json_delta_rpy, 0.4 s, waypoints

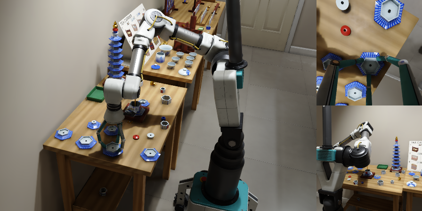R 503 210 23, 0 1 -100, 10 99 1, 53, tips 0 -26 199, 29 15 199, -35 19 200. Base. Camera 96 1237 979, 18 -81 -55, -97 -25 6

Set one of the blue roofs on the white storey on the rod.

{"arm": {"position": {"x": -0.1, "y": -0.1, "z": 14.1}, "rotation": {"roll": -0.2, "pitch": 0.1, "yaw": -0.6}, "grip": 0.22, "thumb": {"thumb_x": 0.0, "thumb_y": 5.4, "thumb_z": -1.6}, "index": {"index_x": -12.2, "index_y": -5.2, "index_z": -2.9}, "middle": {"middle_x": 12.6, "middle_y": -5.6, "middle_z": -2.0}}, "base": {"forward": 0.0, "left": 0.4, "turn_left": 0.0}}
